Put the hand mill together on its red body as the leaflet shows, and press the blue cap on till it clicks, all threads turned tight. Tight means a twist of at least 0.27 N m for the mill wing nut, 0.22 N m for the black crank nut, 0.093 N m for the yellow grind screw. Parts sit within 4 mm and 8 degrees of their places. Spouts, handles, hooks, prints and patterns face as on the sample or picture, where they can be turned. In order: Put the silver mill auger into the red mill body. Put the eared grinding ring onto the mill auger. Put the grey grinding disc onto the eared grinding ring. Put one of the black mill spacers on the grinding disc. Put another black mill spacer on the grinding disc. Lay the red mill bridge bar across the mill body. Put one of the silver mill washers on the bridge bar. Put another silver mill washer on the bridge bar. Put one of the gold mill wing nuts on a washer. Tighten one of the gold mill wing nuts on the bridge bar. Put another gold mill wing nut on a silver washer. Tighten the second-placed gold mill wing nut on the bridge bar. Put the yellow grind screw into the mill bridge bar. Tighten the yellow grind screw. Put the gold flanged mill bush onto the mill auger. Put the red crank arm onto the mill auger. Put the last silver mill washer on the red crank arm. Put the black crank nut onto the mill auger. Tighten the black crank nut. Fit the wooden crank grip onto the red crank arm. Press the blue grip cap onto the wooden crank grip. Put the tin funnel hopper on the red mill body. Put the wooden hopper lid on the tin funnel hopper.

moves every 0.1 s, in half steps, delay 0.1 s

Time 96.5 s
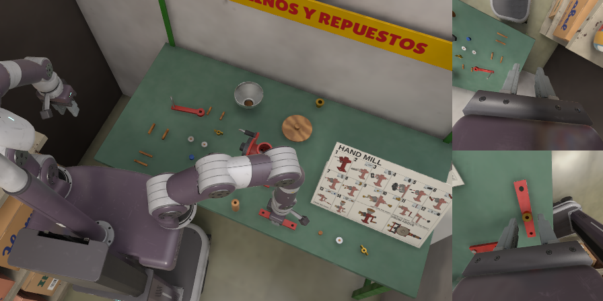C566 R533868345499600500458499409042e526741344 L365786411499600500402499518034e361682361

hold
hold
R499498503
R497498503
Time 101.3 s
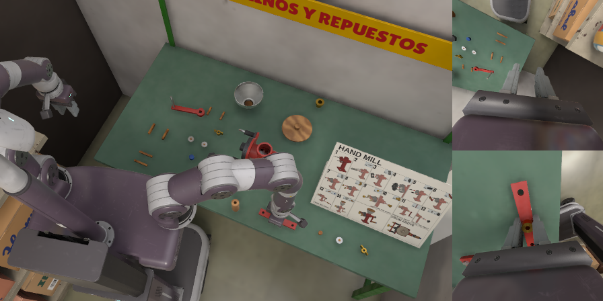C566 R534878345499600500458500409023e526752344 L365786411499600500402499518034e361682360

hold
hold
hold
hold
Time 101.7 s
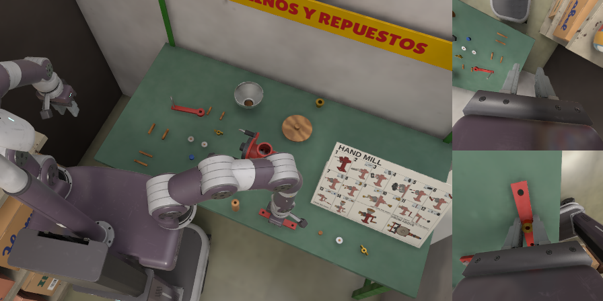C566 R534878345499600500458500409023e526752344 L365786411499600500402499518034e361682360

hold
R497492499
R497464499
R499430498501502496500
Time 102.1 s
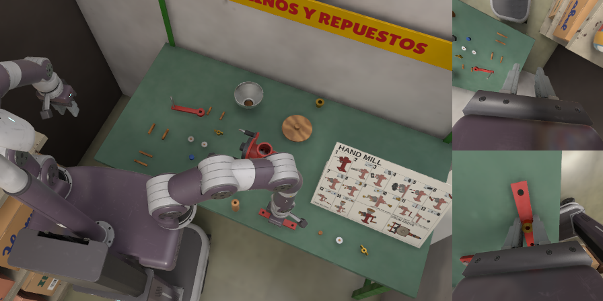C566 R533878345499600500458499409023e526751344 L365786411499600500402499518034e361682360

R502402499504502486500
R503388497505502475500e468396491 Le500498500
R504378499503508468500e457390497 Le498498501
R504372501501518462500
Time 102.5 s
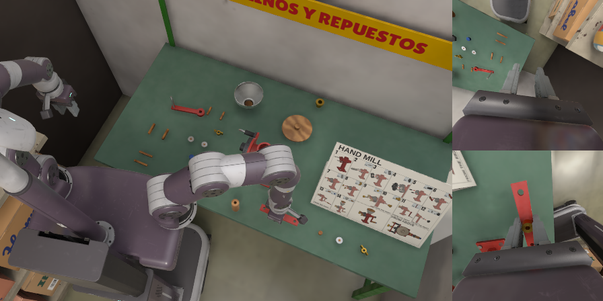C566 R534860345509600502457506410023e521734343 L365786411499600500402499518034e361682361

R503368510496526455500
R501366516491532452500
R498372526489534451500
R492382534487532452500
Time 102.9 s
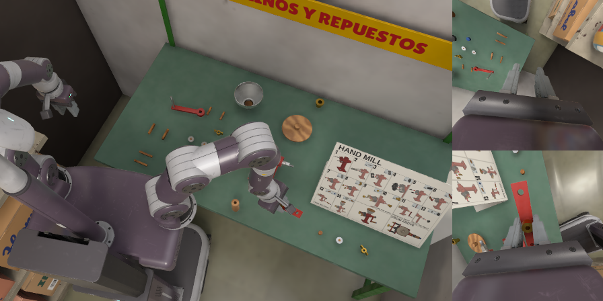C566 R535833347539592495446518418023e506711348 L365786411499600500402499518034e361682361

R485400545490532453500
R481414554496532453500
R474430565504536453500
R466442573510538451500
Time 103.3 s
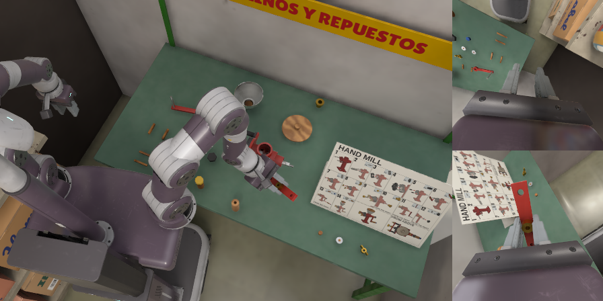C566 R533812355564573477437533430023e489701363 L365786411499600500402499518034e361682361

R457462585517544448500
R448478594525548446500
R439498594530548442500
R434514592532544442500
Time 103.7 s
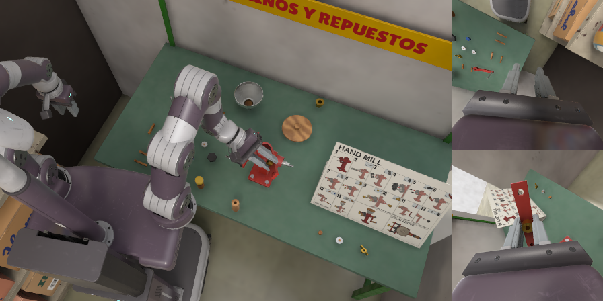C566 R525803372577549460437563456023e474707382 L365786411499600500402499518034e361682361

R431530587532536440500
R429542581527526439500
R427554575525510440500
R428564571521496441500
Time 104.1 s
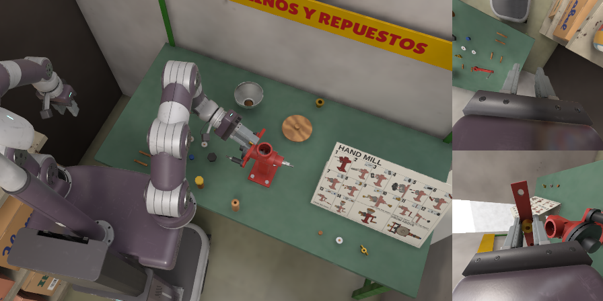C566 R512808391581524446464592486023e462729401 L365786411499600500402499518034e361682360

R425576563519486452500
R427588554515480468500
R439590538512480484500
R454584521506482494500
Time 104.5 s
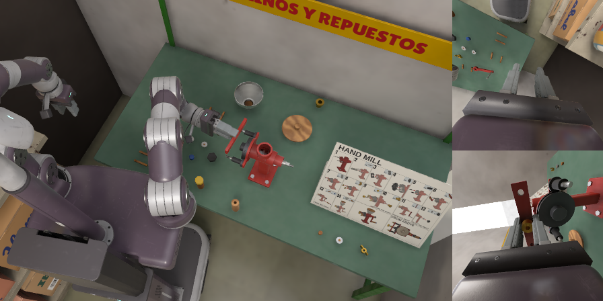C566 R497824405589501454497600498023e447759408 L365787411499600500402499518034e361682360

R480562504502490499500
R503538491498498501500
R511518488498502501500
R506506494
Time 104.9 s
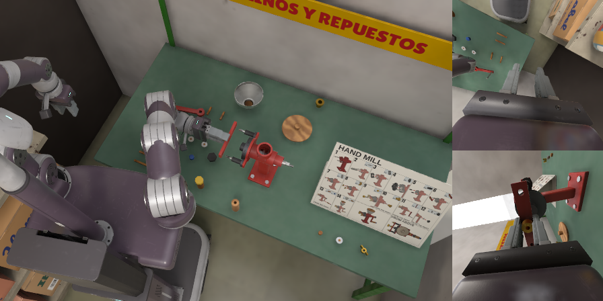C566 R492837407592500460500600500023e442773406 L364787411499600500402499518034e361682360

hold
hold
hold
hold
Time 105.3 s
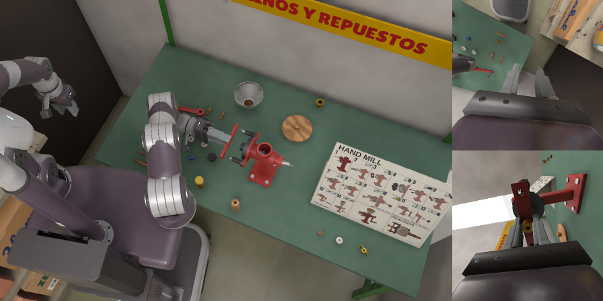C566 R492838407591500459500600499023e442774406 L365787411499600500402499518034e361682360

R501498497
R503498495
hold
hold
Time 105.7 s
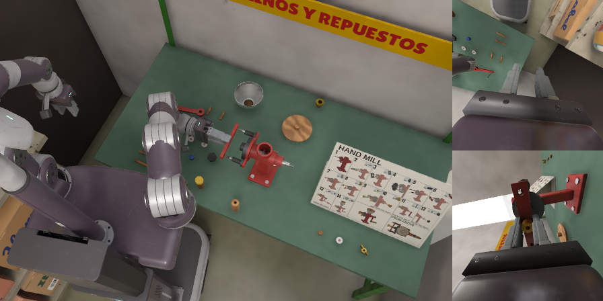C566 R493838407591500460500600499023e442774406 L365787411499600500402499518034e361682360

R499498498
hold
hold
hold
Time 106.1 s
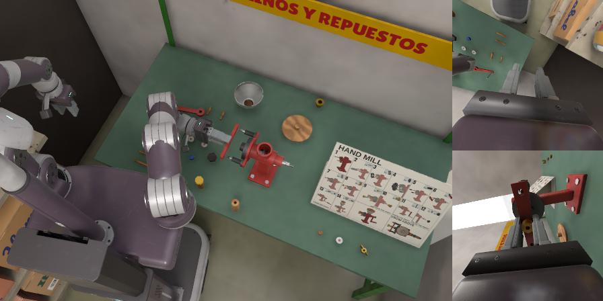C566 R493838407591500460500600499023e442774406 L365787411499600500402499518034e361682360

hold
hold
hold
hold
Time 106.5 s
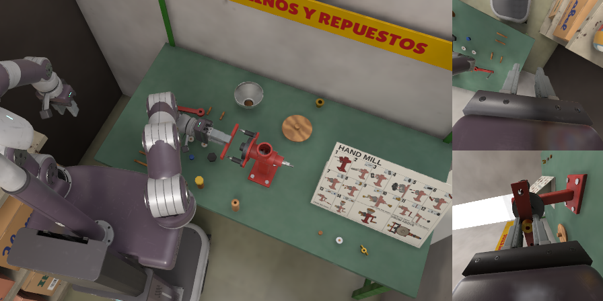C566 R493838407591500460500600499023e442774406 L365787411499600500402499518034e361682360

hold
R505498496499500498500
R509498495
R510498493499502498500
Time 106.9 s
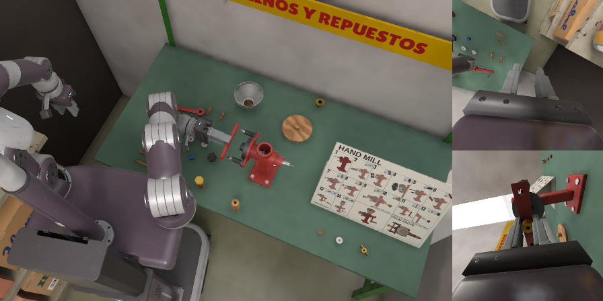C566 R493838406591499460500600499023e442774406 L365787411499600500402499518034e361682360

R510498493
R510498493
R510498493
R510496493
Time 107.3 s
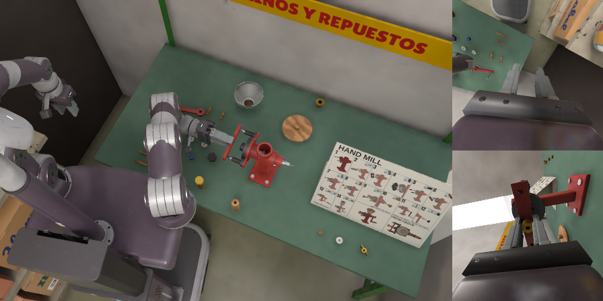C566 R495838405591499459501600499023e444775406 L365787411499600500402499518034e361682360

R511496495
R511496495
R513498494
R512498492
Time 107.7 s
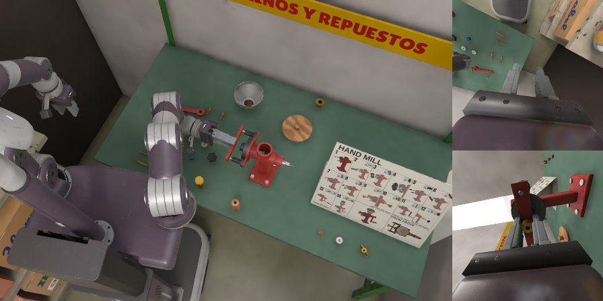C566 R497838404591499459501600499023e446774407 L365787411499600500402499518034e361682360

R499498498
hold
hold
hold
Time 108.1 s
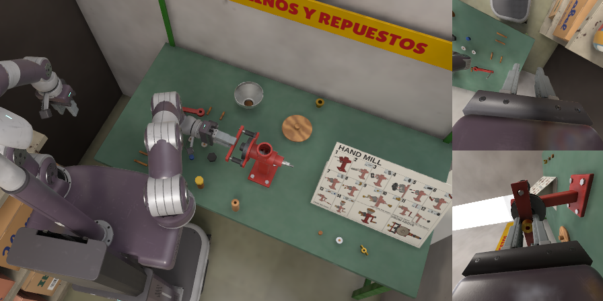C566 R497838405591499459501600499023e446774407 L364787411499600500402499518034e361682360

hold
hold
hold
hold
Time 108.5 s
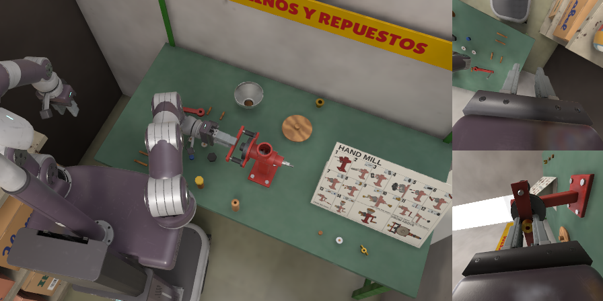C566 R498838404591499459501600499023e446774407 L365787411499600500402499518034e361682360

hold
hold
hold
hold
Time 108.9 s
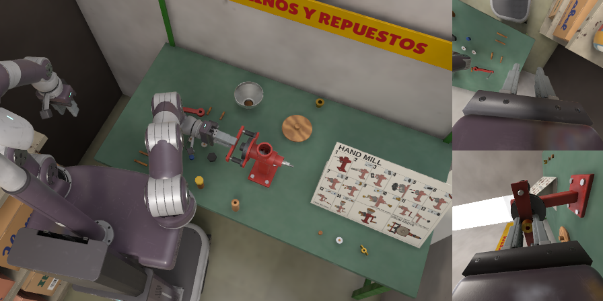C566 R498838404591499459501600499023e446774407 L365786411499600500402499518034e361682360

R497498499
R499498498
R505496494
R510496493
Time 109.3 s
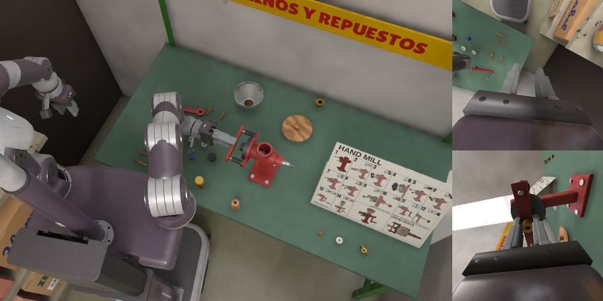C566 R497839405591499459501600499023e446774407 L365787411499600500402499518034e361682360

R510498493
R511498495
R511498495
R507496496
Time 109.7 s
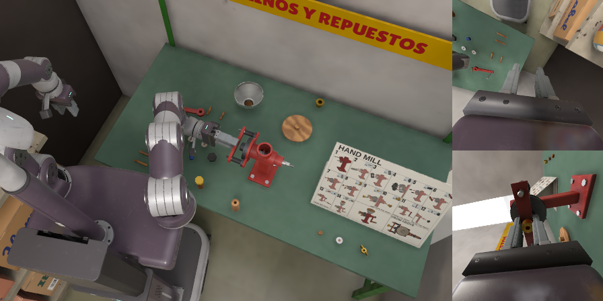C566 R499838404591499459501600499023e447774407 L365786411499600500402499518034e361682360

hold
hold
R501498497500500500500
hold
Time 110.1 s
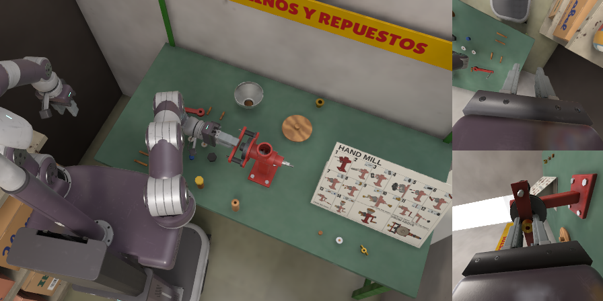C566 R500838404591499459501600499023e448774407 L364787411499600500402499518034e361682360

hold
hold
R499498498
hold
